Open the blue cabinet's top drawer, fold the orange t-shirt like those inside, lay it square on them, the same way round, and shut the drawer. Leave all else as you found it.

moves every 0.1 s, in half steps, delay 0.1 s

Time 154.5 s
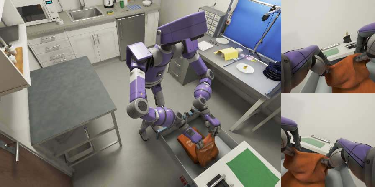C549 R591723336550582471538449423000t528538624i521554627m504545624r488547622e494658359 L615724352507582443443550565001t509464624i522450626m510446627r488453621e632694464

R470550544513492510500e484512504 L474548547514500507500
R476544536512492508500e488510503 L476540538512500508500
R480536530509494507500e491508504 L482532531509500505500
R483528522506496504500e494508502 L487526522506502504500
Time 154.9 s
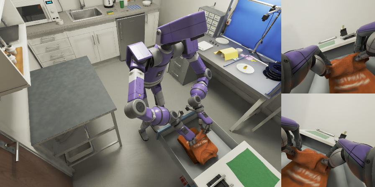C549 R585733345546587482546459421000t528538624i521554627m504545624r488547622e491660360 L608734363502587451441540570001t509464624i522450626m510446627r488453621e631697469

R492514512e496504501 L494514511
R496508506503500501500 L498506505
R498502501
hold
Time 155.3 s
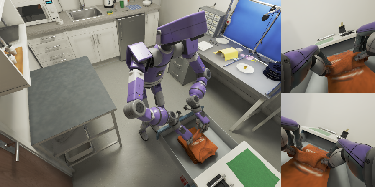C549 R583737349544588484548462421000t528538624i521554627m504545624r488547622e490661360 L606737366500588453441537571001t509464624i522450626m510446627r488453621e630698471

hold
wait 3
R495506504503500501500 L499504503502500499500
R495512509503500503500 L498510505503500501500
R493516509504498505500 L497514508503502503500
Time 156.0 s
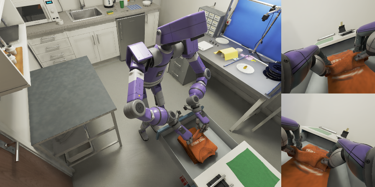C549 R582738349544589485548463420000t528538624i521554627m504545624r488547622e490661360 L606738366500589454441537572001t509464624i522450626m510446627r488453621e630698471

R492516507506498504500 L497512508505502502500
R495510504
L500502500
hold
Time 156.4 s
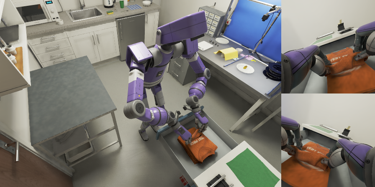C549 R582740350542590488549466420000t528538624i521554627m504545624r488547622e490662360 L605740368498590457441534573001t509464624i522450626m510446626r488453621e630698472

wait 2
Rt494539479i497472486m501492495 Lt511460480i496525487r501503498
Rt491524490i499485494m500503500r499510502 Lt509475490i498511495m495505496r499493501
Rt488492500i500513501m499520502r498525503 Lt506506501i500482503m495485500r499478503
Rt487471500i500533500m499538502r499533501 Lt506528501i500464501m496468500r498462501
Rt489466500i499532498m500532500r500530498 Lt505534500i500466498m498474499r501467499
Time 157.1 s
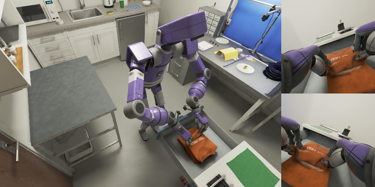C549 R582740350542590488549466420003t525537624i521557627m504553625r486558624e490662360 L605740368498590457441534573005t510463624i521445627m506441626r487445622e630698472

Rt495473499i499523497r502517498 Li499479497m499483499r502482498
Rt499490499i500508498m500509499r501509498 Lt500510499m499493499r501493499
Rt500499500i500501500 Li500498500
Lt500499500
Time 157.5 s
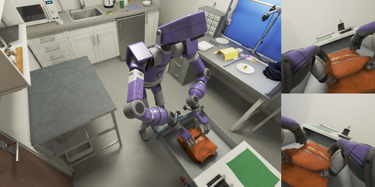C549 R581740350542590488549466420068t514504624i521589625m504585625r487587622e490662360 L605740368498590457441534573067t515495624i521412625m504414626r488413621e630698472

Lm500499500r500499500
hold
R499500503 L498500501501500502500
R499500503501500502500
R499500503 L499500503501502502500
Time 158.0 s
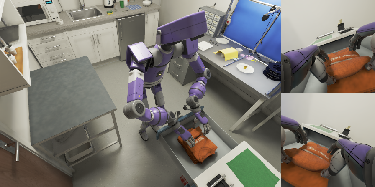C549 R581740351542590488549466420068t515505625i521588626m504588625r487589621e490662360 L605740368497590457441533573068t515494624i521412626m504412626r487411621e630698472

R499500503503498501500 L500500504503502501500e508492499
R497500503 L498500505503500501500e507492497
R497500503503500501500 L497498503503500501500e504496499
R496500506 L497500503
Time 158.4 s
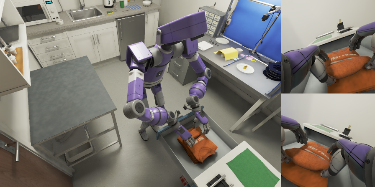C549 R581740351541591490550468420068t515505625i521588626m504588625r487589621e490661360 L605740369496591458441532574068t515494624i521412626m504412626r487411621e631697472

R498500505501500502500 L498500505501500502500
R498500505501498502500 L496500506503500501500
R498500505503498501500 L496500506503502501500
R495500504503500501500 L498500505503502501500
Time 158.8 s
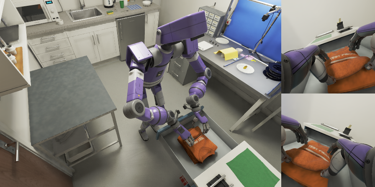C549 R580740353540591491551469420068t515505625i521588626m504588625r487589621e489661360 L604740370496591459441530575068t515494624i521412626m504412626r487411621e631697472

R495500504503500501500 L498500505
R496498506 L498498505501500502500
R496498506501500502500 L496500506503500503500
R498498505501500504500 L496500506
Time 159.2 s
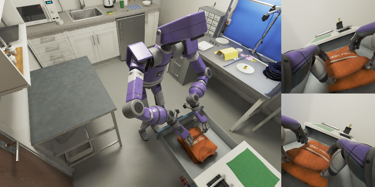C549 R579740354540592492551471419068t515505625i521588626m504588625r487589621e489661360 L603740371494592461441529576068t515494624i521412626m504412626r487411621e632696473

R498498505503498503500 L496498506
R496500506 L498498505501502502500
R496500506 L498498505503502501500
R496498506503500501500 L495498504
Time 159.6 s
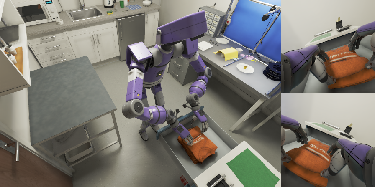C549 R578740355538592494553473419068t515505625i521588626m504588625r487589621e488660360 L603740372493592462441527576068t515494624i521412626m504412626r487411621e632696473

R498498505e503490497 L495498504503500501500
R498498505501498502500 L496498506
R500498504501498502500 L500498504501500502500
hold
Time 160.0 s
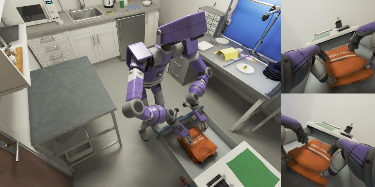C549 R578740356537593495553475419068t515505625i521588626m504588625r487589621e488658359 L602739373492593463441525577068t515494624i521412626m504412626r487411621e632696474

hold
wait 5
R498492501501502502500 L500490500502502499500
R497482503503502501500 L500480500503504501500
R496470501503502501500 L503470501503504501500
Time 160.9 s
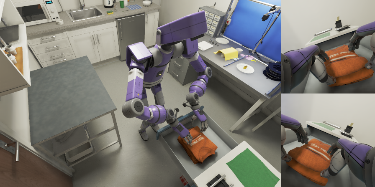C549 R578739357536593496553476419068t515505625i521588626m504588625r487589621e488658359 L602739373492593464442525577068t515494624i521412626m504412626r487411621e633695474

R496462501503502501500 L503462503503504501500
R491452499503502503500e489460494 L506452504503504503500e524474495
R488448496502502506500e487452494 L509450507505504502500e527468493
R483444496503502507500e481450497 L513446512507504501500
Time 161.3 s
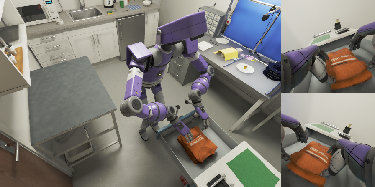C549 R576731357535594497552478418068t515505625i521588626m504588625r487589621e486652358 L602731374489593466444522579068t515494624i521412626m504412626r487411621e637691473

R481446495505500507500e470458501 L514446514509506501500
R480450497505500507500e463470504 L515450516509506501500
R480458497505500507500 L512456514509504501500
R480466499505502507500 L512466513507504501500
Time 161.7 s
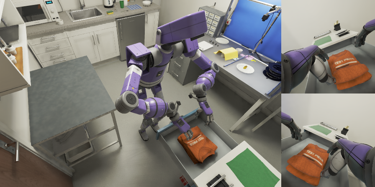C549 R572719356531595500553483417068t515505625i521588626m504588625r487589621e480643358 L605719377488595472446517583068t515494624i521412626m504412626r487411621e643684473

R486476502504502505500 L508476510505504502500
R492488501 L504488505504504500500
hold
hold
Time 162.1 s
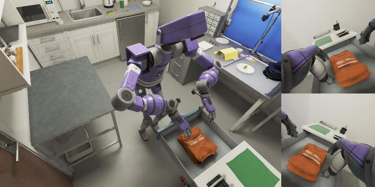C549 R569714356528596502552487416068t515505625i521588626m504588625r487589621e476639359 L607714380486596476449513585068t515494624i521412626m504412626r487411621e645680473

hold
R496500500497498499500 L503502512497504499500
R490498497495498498500 L503504525495508498500
R486496497495498498500 L502506532494512496500
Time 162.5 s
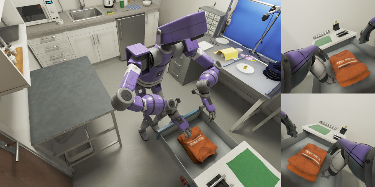C549 R568714356528596501553486416068t515505625i521588626m504588625r487589621e476639359 L607714380486596476450514586068t515494624i521412626m504412626r487411621e646680475

R484494498495498498500 L502508536493514494500
R483494496492498497500 L503508540491516495500
R481494497491498495500 L503508544491516495500
R479494496491496495500 L502508549489518494500
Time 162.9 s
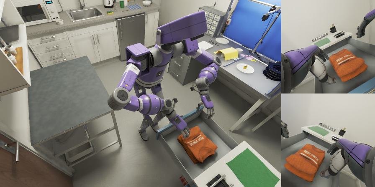C549 R565713355530595497554481418068t515505625i521588626m504588625r487589621e471640361 L608715388487595472460521589068t515494624i521412626m504412626r487411621e648677485

R479494496491496495500 L501508551489520494500
R478496494491496495500 L502508558490520496500
R476496495491496495500e461516520 L501508562490522496500
R474494495490498496500 L498508565487524494500
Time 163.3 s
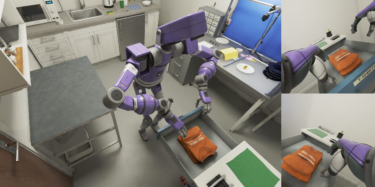C549 R561711354534594492555473421068t515505625i521588626m504588625r487589621e464641364 L608717399488593466474530592068t515494624i521412626m504412626r487411621e650669500

R474492495490498496500 L497508568487524494500
R476492495491496495500 L496512566488522496500
R476494495491496495500 L498518564488520498500
R478496494491496495500 L497526557488520496500
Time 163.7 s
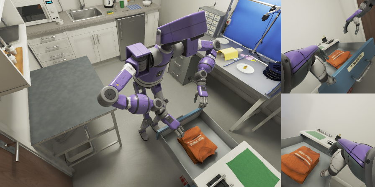C549 R555710353537592486556466424068t515505625i521588626m504588625r487589621e455643368 L608719413485590460491539592068t515494624i521412626m504412626r487411621e649656514

R479496496491496495500 L494532554490518496500
R479494496491498495500 L492538551490516496500
R479494496491498495500 L492544544490514496500
R479494496491496495500 L488550535490510497500
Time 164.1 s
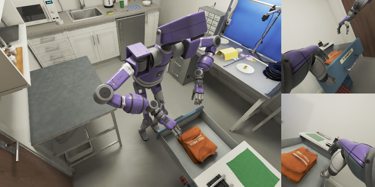C549 R551709351541589481556459428068t515505625i521588626m504588625r487589621e449645373 L606725425482587455505547588068t515494624i521412626m504412626r487411621e648650519

R478494494492496497500 L486554523493508499500
R481496495492498497500 L485552506495504498500
R483496496492498497500 L485548495
R486496497494498496500 L485542491
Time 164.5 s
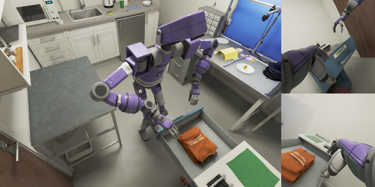C549 R546707350544586476557453433068t515505625i521588626m504588625r487589621e443645378 L603736430481585451511552585068t515494624i521412626m504412626r487411621e646658520

R486496497495498498500 L487536488
R490498497497498499500 L492526490499500498500
hold
hold
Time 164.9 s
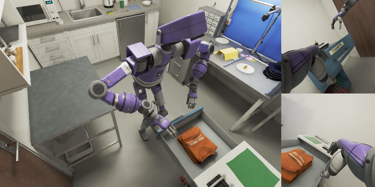C549 R544706349546585474557449435068t515505625i521588626m504588625r487589621e440645380 L601744428481585450511552585068t515494624i521412626m504412626r487411621e643668519

hold
L501500497500498500500
L502500495
L504500490500498500500
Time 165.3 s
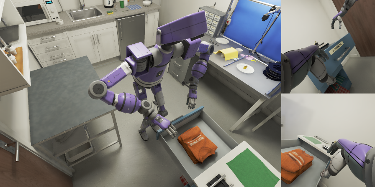C549 R544706349546585474557449435068t515505625i521588626m504588625r487589621e440645381 L601744428482585450511552585068t515494624i521412626m504412626r487411621e643668519

L507500486498498501500
L508500484497496499500
L508500482497496499500e501510491
L509502479497494499500
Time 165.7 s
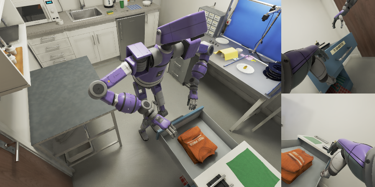C549 R544706349546585474557449435068t515505625i521588626m504588625r487589621e440645381 L602744425483584449509553584068t515494624i521412626m504412626r487411621e642669519

L512502476498494501500
L513500473498494501500
L515502468497494499500
L518502465497492499500
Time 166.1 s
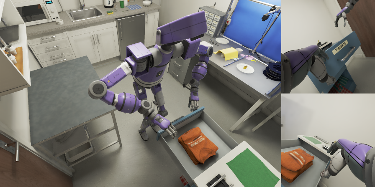C549 R544706349546585474557449435068t515505625i521588626m504588625r487589621e440645381 L604745420485583447506554584068t515494624i521412626m504412626r488413622e642672517

L519502462496492500500r498497500
L519502462496492500500
L520502459497492499500
L520500459497490499500r498497500
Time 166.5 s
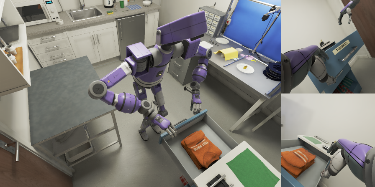C549 R544706349546585474557449435068t515505625i521588626m504588625r487589621e440645381 L608745412489582444502557582068t515494624i521412626m504412626r488413622e640677515

L521500457495490498500r498496500
L521502457495490498500
L523502456496490500500
L523500454496490500500r498495500
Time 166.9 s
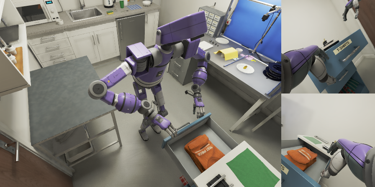C549 R544706349546585474557449435068t515505625i521588626m504588625r487589621e440645381 L612745403494580441497559581068t515494624i521412626m504412626r488413622e638683511

L524502452497490497500
L524502452497490497500e494522468
L524502452495490498500r499495500e493520466
L522502452495490498500r499495500e491522467
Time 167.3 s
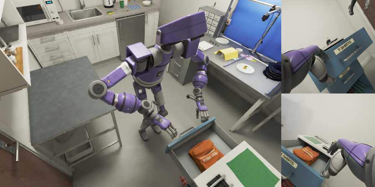C549 R544706349546585474557449435068t515505625i521588626m504588625r487589621e440645381 L617746393499578438492562578068t515494624i521412626m504412626r487412622e636689505

L524502452495488498500
L524502452495488498500r499494500
L524502452497490497500
R500500500 L523502450497490497500
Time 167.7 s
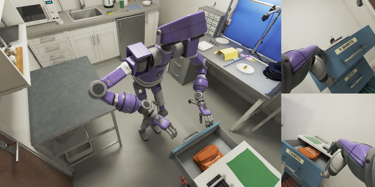C549 R544706349546585474557449435068t515505625i521588626m504588625r487589621e440645381 L622746383505576435487565575068t515494624i521412626m504412626r487412622e633694498

L524502452496490500500
L524502452495490498500
L523500454497490497500e489512457
L521502455497490497500r499495499e491510456
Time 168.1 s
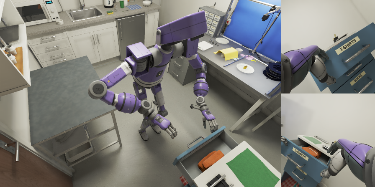C549 R544706349546585474557449435068t515505625i521588626m504588625r487589621e440645381 L627746373511574433482568572068t515494624i521412626m504412626r487411622e630699490

L521502455497490497500
L521502455497492497500
L521502457497492497500r500496500
L521502457497492499500r500496500
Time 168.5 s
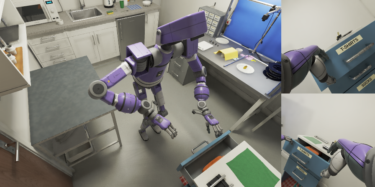C549 R544706349546585474557449435068t515505625i521588626m504588625r487589621e440645381 L632747363517571432479570568068t515494624i521412626m504412626r487411621e627701481

L520502459497492499500
L517502461497492497500
L517502463497492497500
L516502465497494499500
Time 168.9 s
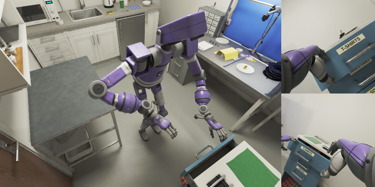C549 R544706349546585474557449435068t515505625i521588626m504588625r487589621e440645381 L636747354523569432476572565067t515494624i521412626m504412626r488411621e623703472

L515502468499494498500r499497501
L514502471499494498500
L513502473499494498500m501499500
L512502476499496498500
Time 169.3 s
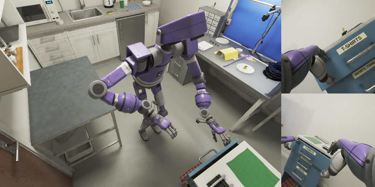C549 R544706349546585474557449435068t515505625i521588626m504588625r487589621e440645381 L640747347527568432474574562067t515494624i521412626m504412626r487411622e621703464

L511502478499496498500r499498500
L508502482497496499500m500499500
L508500484
L506500487500498500500m499499500r500498500
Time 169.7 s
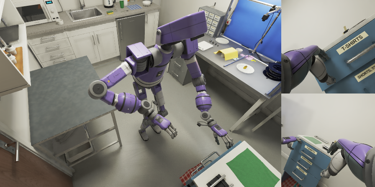C549 R544706349546585474557449435068t515505625i521588626m504588625r487589621e440645381 L642747343530566431473575560067t515494624i521412626m505412625r487411622e619702458

L504500490
L504502494
Lr501499499
hold
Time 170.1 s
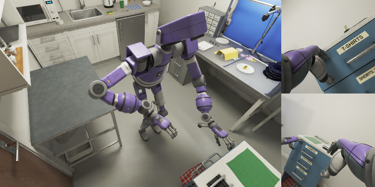C549 R544706349546585474557449435068t515505625i521588626m504588625r487589621e440645381 L643747341531566432473575560067t515494624i521412626m504413625r487411622e618701455

hold
L501502497i500499499r500501500
L502502495m500498499
L502502495m500498500
L502502495m500497500
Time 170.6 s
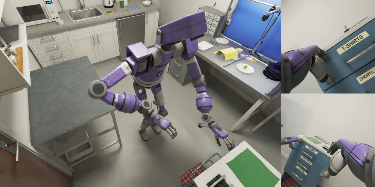C549 R544706349546585474557449435068t515505625i521588626m504588625r487589621e440645381 L643747340531566431473575560067t515494624i521412625m504413625r488411621e618701454

hold
L503500497i500499501m500497501
hold
hold
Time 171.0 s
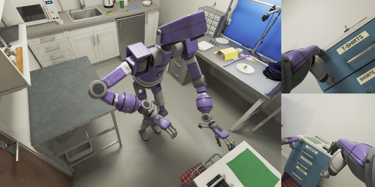C549 R544706349546585474557449435068t515505625i521588626m504588625r487589621e440645381 L643747340531566431473575560067t515494624i521413625m504413625r488411621e618701454

L501502497
Lm500496500
L500502500
L494502511503500501500
L485500528503502503500
L477498546504504505500m500501500
